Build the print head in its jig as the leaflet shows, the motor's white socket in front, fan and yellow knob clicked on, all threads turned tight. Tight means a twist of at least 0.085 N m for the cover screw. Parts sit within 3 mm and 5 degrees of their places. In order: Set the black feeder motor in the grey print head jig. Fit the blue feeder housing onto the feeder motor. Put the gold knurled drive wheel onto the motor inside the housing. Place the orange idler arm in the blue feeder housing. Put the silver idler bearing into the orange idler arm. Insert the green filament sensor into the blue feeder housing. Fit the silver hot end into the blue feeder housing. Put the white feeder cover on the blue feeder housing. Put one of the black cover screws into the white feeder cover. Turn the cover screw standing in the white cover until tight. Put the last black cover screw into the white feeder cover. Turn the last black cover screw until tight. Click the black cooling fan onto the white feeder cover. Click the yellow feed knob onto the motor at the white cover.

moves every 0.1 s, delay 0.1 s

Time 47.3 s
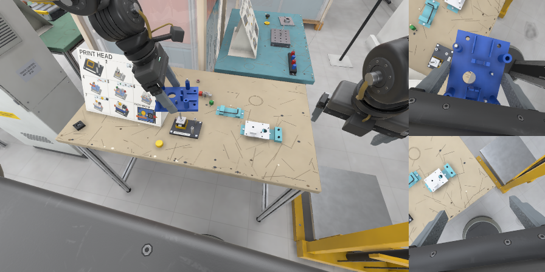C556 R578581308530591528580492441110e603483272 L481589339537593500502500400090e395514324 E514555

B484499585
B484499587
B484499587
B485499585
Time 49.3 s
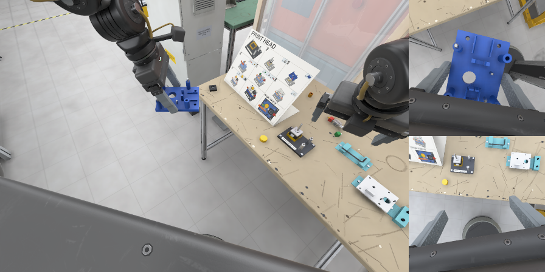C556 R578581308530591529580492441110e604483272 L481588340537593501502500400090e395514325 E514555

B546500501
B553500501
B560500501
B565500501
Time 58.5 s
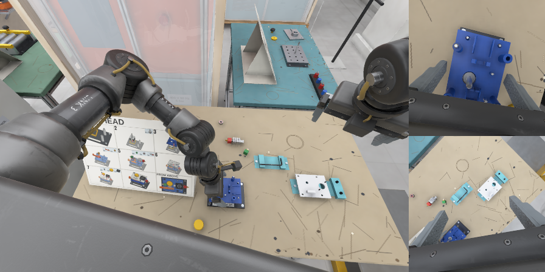C556 R578581308530591528580492441110e604483272 L518665301536593498495500400102e450572340 E514555

L501471501
L502459504
L507452516500499500500e503452506
L512457529500497501500
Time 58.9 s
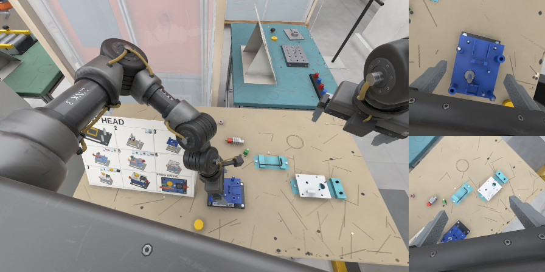C556 R578581308530591528580492441110e604483272 L519656302537593498495500400102e451564342 E514555

L518473546500495502500
L522490558500494502460
L524503565500494502460
L522507567500493501460e506500499
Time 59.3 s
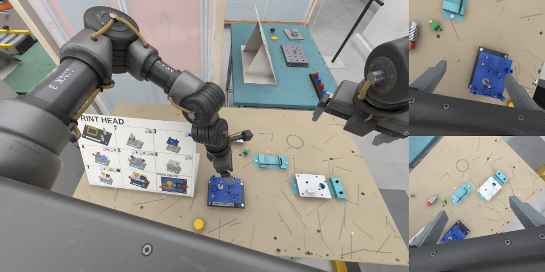C556 R578581308530591528580492441110e604483272 L524644317535594500500500400102e451551343 E514555

L512509566500492501460
L497510565501490501460
L478512560501489500471
L461514555501488499500
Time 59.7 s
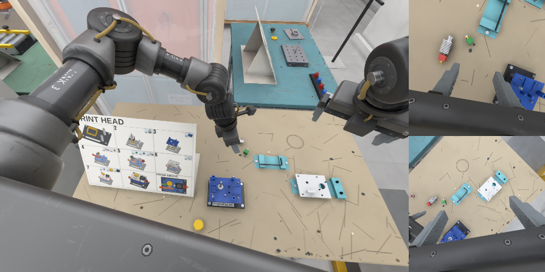C556 R578581308530591528580492441110e604483272 L529648345533594504512500401046e450553343 E514555

L450514549501488499500
L446513545501488498500
L445512542501489497500
L445513540502489497500e454507496
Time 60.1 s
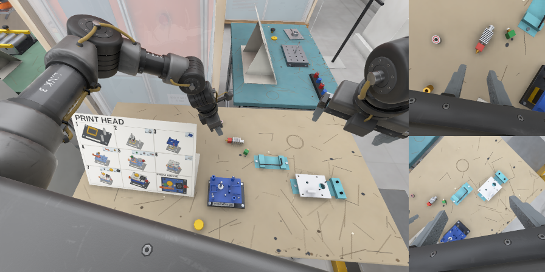C556 R578581308530591528580492441110e604483272 L513652362533594509526500403038e438555343 E514555

L446512540502489496500e458508495
L450513538502490496500e463508493
L461516528501492497500
L477518517501495498500
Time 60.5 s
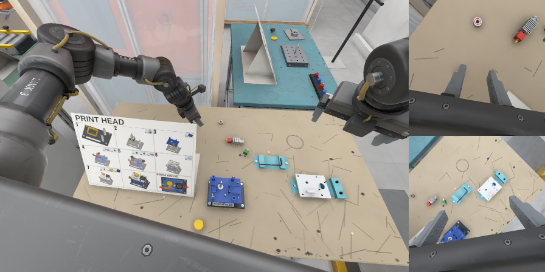C556 R578581308530591528580492441110e604483273 L490658379536592516541500409038e419560341 E514555

L491513506
hold
L501500500
hold
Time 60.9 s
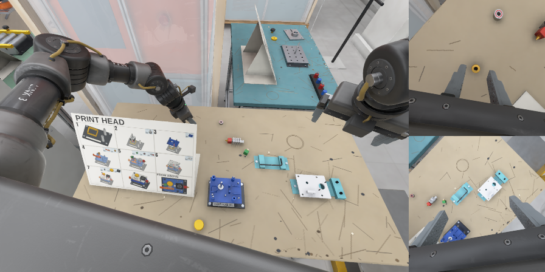C556 R578582308530591528580492441110e604483272 L486663381537591518543500410038e418563340 E514555

hold
L502509500
L504518500
L505525500
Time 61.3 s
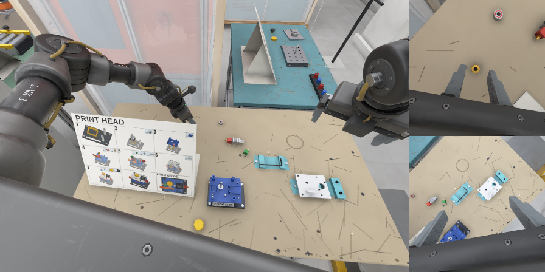C556 R578582308530591528580492441110e604483273 L487663382537591518543500410038e419564340 E514555

L503524501
L502521500
L500516500
L499510500
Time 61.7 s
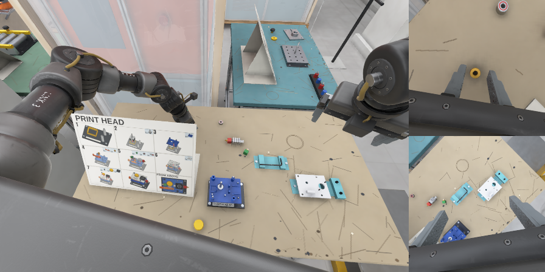C556 R578582308530591528580492441110e604483272 L488673381537591517543500410038e423571340 E514555

hold
hold
hold
L501499500500500500462
hold
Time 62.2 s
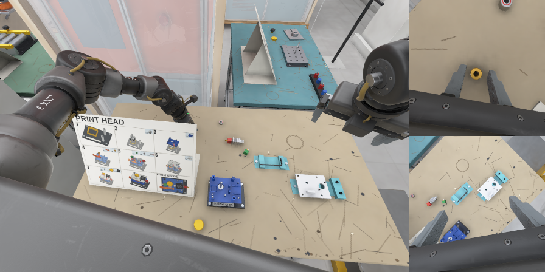C556 R578582308530591528580492441110e604483273 L488675382537591518543500410038e423572339 E514555

hold
hold
hold
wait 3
L500495500
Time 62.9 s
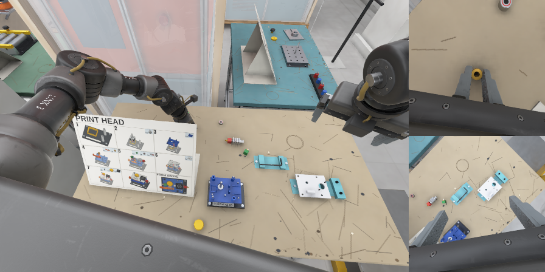C556 R578582308530591528580492441110e604483273 L488675382537591518543500410019e423572339 E514555

L500489500
L501475499
L505464495499500502500
L516460485496499507500
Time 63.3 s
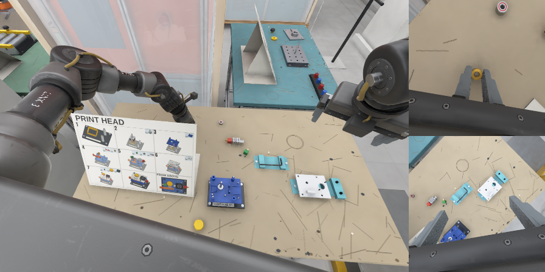C556 R578582308530591528580492441110e604483272 L488669381537591518543500410019e422569340 E514555

L528467473493498512500
L540477463492497515500
L545485460493496515500
L549488458494496513500e566488500
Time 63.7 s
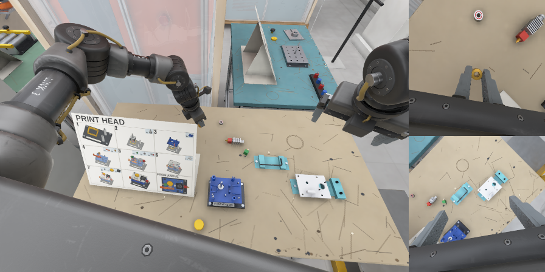C556 R578582308530591528580492440110e604483273 L499657371523597511546499411019e432559343 E514555

L549488458495496509500e563490497
L549487458497496505500
L546488457499495502500
L539487452501495498500
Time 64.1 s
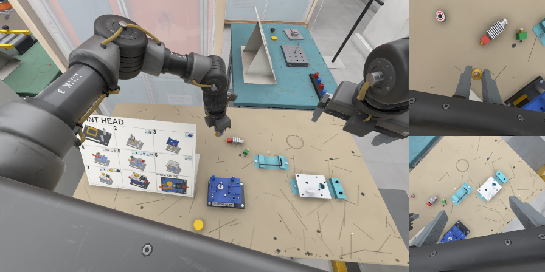C556 R578581308530591528580492441110e604483272 L520652354512599507552500414019e458554341 E514555

L528488446503496496500
L510489442504497493500
L495490440505497492500
L483491440506497491500e492502502
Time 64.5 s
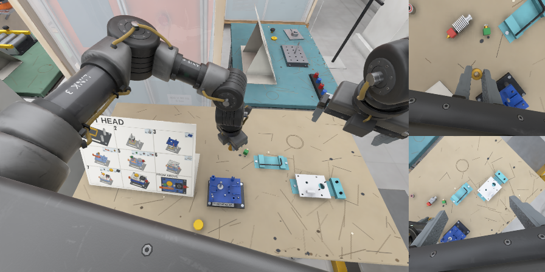C556 R578581308530591528580492441110e604483272 L526648335517598512556500417019e462554341 E514555

L479492441506498491500e500501500
L478493442506498491500e512502497
L480495446505498491500e524502492
L486503460504499494500
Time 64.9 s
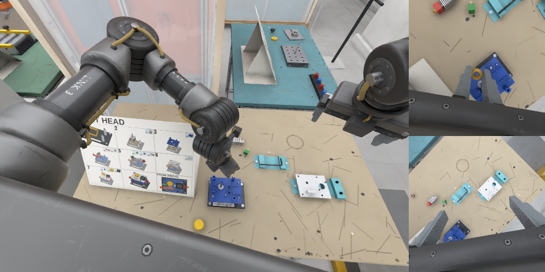C556 R578581308530591528580492441110e604483272 L518645310530593522559500419019e464555340 E514555

L492510477502500497500
L496511491
hold
hold
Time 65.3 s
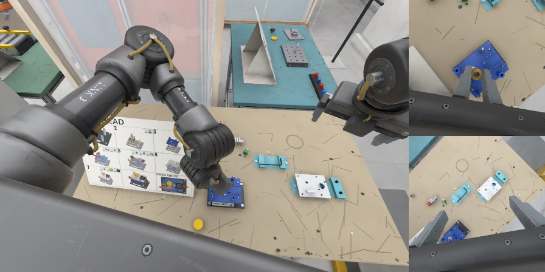C556 R578581308530591528580492441110e604483273 L516648304533591524559500419019e468558339 E514555

hold
hold
L501501500
L500503501500499500500
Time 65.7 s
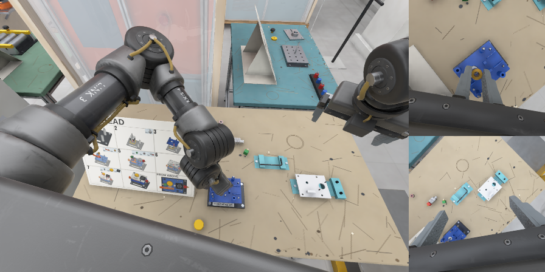C556 R578581308530591528580492441110e604483273 L516648305533591524559500419019e468559339 E514555

L500505501
L499506501
L500510500
L500514500
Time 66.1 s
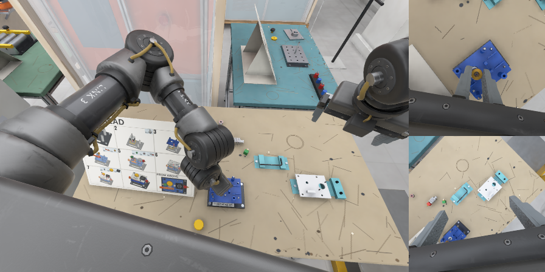C556 R578581308530591528580492441110e604483272 L516650305533592524559500419019e468561338 E514555

L500517500
L500518500
L500518500
L500517500
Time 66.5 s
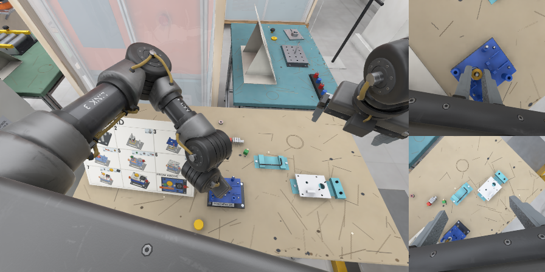C556 R578581308530591528580492441110e604483272 L516657305532592524559500420019e465569338 E514555

L500513500
L500508500
hold
hold
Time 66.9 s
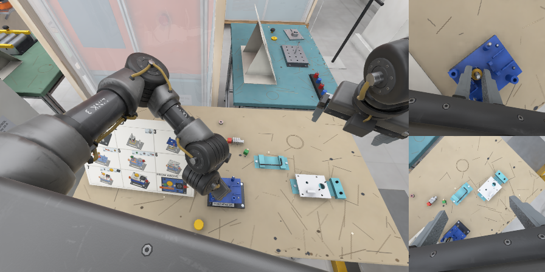C556 R578581308530591528580492441110e604483273 L516661305533591524559500419019e463573338 E514555

L500501500500500500510
L500501500500500500506
hold
hold
hold
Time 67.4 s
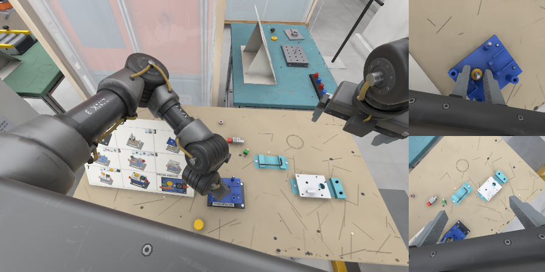C556 R578581308530591528580492441110e604483272 L516661305533591524559500420025e463573337 E514555

hold
L499494500
L500486500
L502472501500501500500
L507462503500502502500
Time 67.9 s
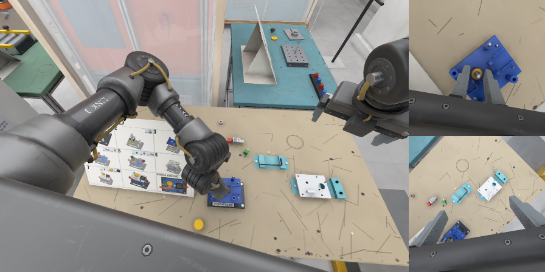C556 R578581308530591528580492441110e604483272 L516659305533591524559500420025e464571338 E514555

L520460511498506505500
L533465521496510509505
L538475536495513510500e497468504
L534484548496514508500e494477503
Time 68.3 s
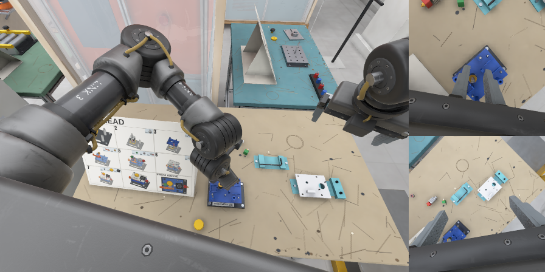C556 R578581308530591528580492441110e604483273 L522645309529594520553501416025e467556339 E514555

L522493558497513505500
L513497564499511502500
L507499567499510501500
L504500567500510500500
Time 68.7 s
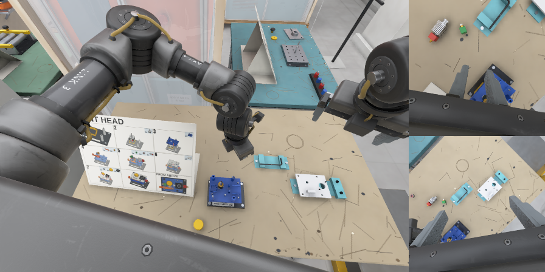C556 R578581308530591528580492441110e604483272 L532641329523597511538501408030e463550340 E514555

L497502565500511500500
L488504563500511500500
L471507553500509500500
L455509542500508500500
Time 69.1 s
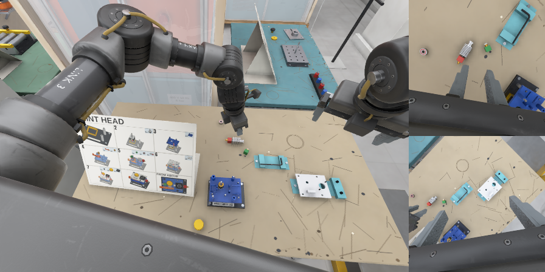C556 R578581308530591528580492441110e604483272 L531642357524597506523501403030e457550342 E514555

L440511528500506500500e453499507
L435511519500506500500
L434512513500505500500
L435513513500505500500
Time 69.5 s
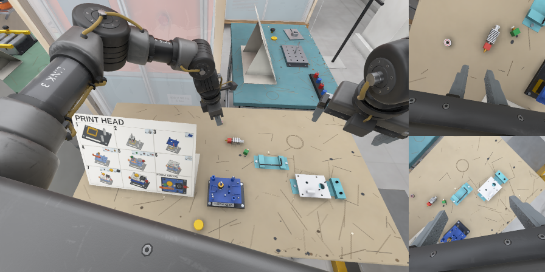C556 R578582308530591528580492441110e604483273 L509646368524597504515501401030e439551343 E514555

L435512513500504500500
L435512513500504501500
L435512513500504500500
L434512514500505500500
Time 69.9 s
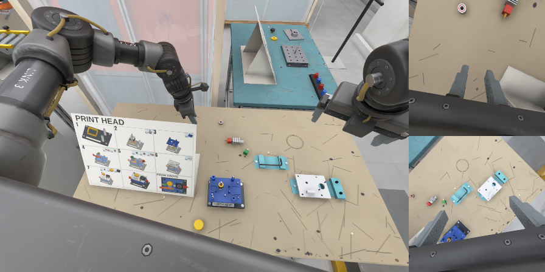C556 R578582308530591528580492441110e604483273 L487650372524597503510501400030e424551342 E514555

L434512514500505500500
L435512513500505501500
L436512513500504500500
L436512513500504500500
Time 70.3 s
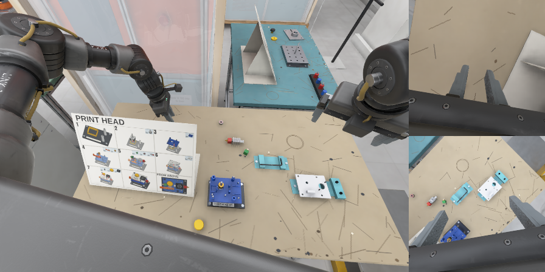C556 R578582308530591528580492441110e604483273 L462655377524597501503501400030e409553338 E514555

L435512513499504500500
L439512513499505500500e483513492
L455515509e489517494
L475518505e496518496
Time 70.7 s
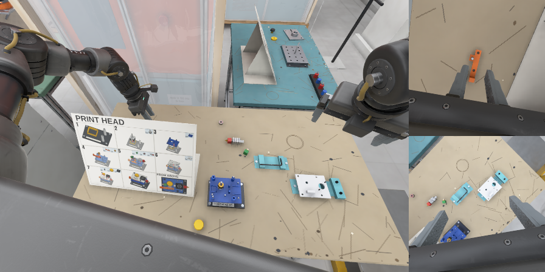C556 R578582308530591528580492441110e604483273 L437660382525597499497500400030e400556335 E514555

L491513502e501511499
L498505501501500501500e500506500
Le499501500
L500500499
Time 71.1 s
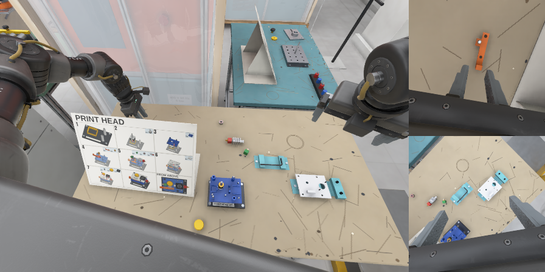C556 R578581308530591528580492441110e604483272 L431664383524597499496500400030e398560333 E514555

L500500500500500500500
hold
hold
L501510497
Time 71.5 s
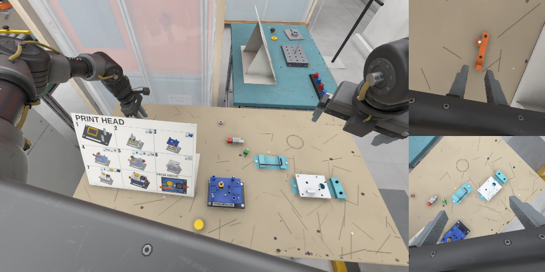C556 R578581308530591528580492441110e604483272 L431664383524597499496500400030e399561334 E514555

L502519495
L501525494
L501523497
L500521498
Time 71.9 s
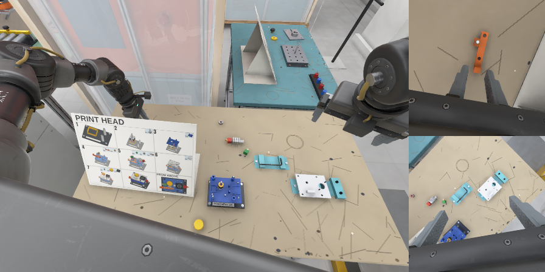C556 R578581308530591528580492441110e604483273 L431670382524597499496500400030e400564334 E514555

L500518499
L500510500
L500504500
hold
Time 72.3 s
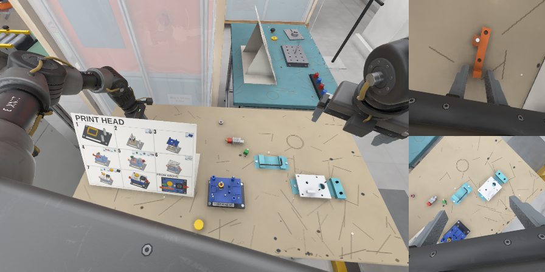C556 R578581308530591528580492441110e604483272 L431677381524597499496500400030e402569334 E514555

L500500500500501500470
hold
L500500500500500500500
hold
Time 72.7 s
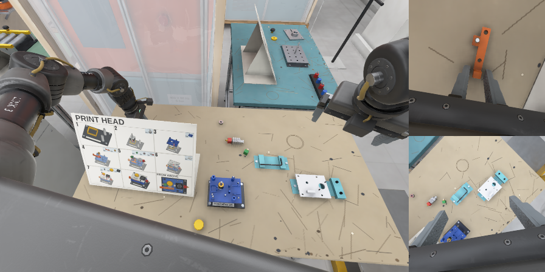C556 R578581308530591528580492441110e604483272 L431677382524597499495500400014e402570334 E514555

hold
hold
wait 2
L500495500
L500488500
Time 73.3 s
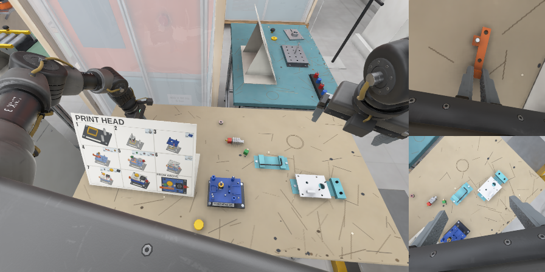C556 R578581308530591528580492441110e604483272 L431677382524597499496500400013e402570334 E514555

L500473500
L501460499
L502447499
L504442496
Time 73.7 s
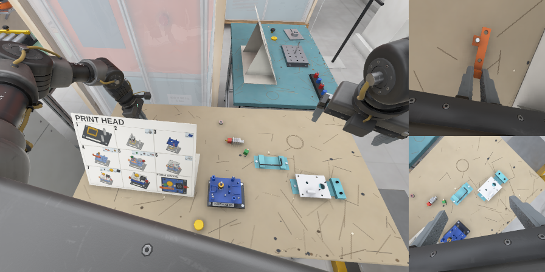C556 R578581308530591528580492441110e604483272 L431666381524597499496500400013e398563333 E514555

L509440492
L516442486
L524446478499500501500
L532449472
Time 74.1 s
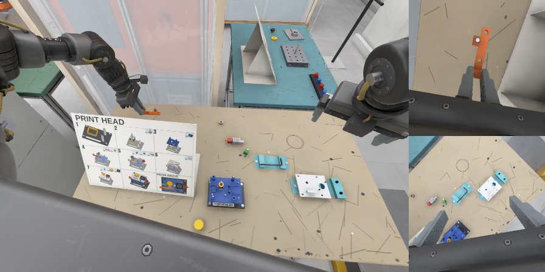C556 R578581308530591528580492441110e604483272 L437641377524597500496501400013e390546330 E514555

L537454467
L540456465499501501500e502473498
L541458463e507473500
L542459464
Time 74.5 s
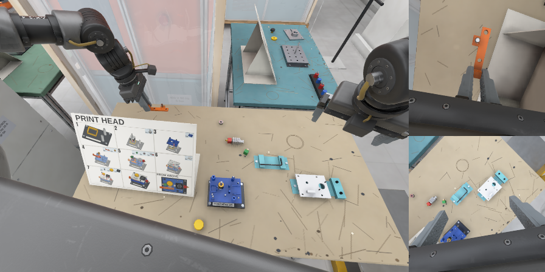C556 R578581308530591528580492441110e604483273 L449626366523597500495501400013e389539328 E514555

L542459463499500501500
L542459463
L542461462
L543465459499500501500
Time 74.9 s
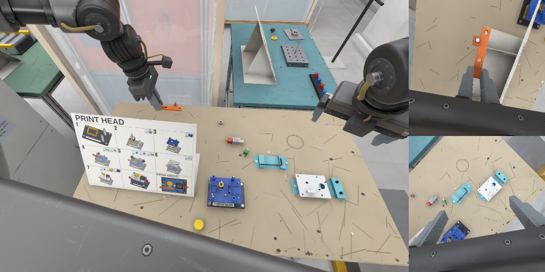C556 R578581308530591528580492441110e604483272 L465611352522598499495500400013e394529329 E514555

L543476454e531478508
L542488450e535482509
L540504448e537492512
L536517447499500499500e540503515
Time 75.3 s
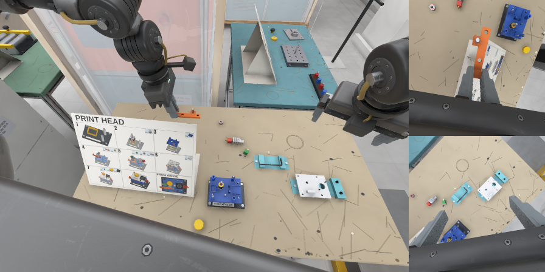C556 R578581308530591528580492441110e604483272 L482603333520598499495500400013e409519333 E514555

L531529448499500498500e545513516
L528535449500501498500
L526539450500501498500
L526540450
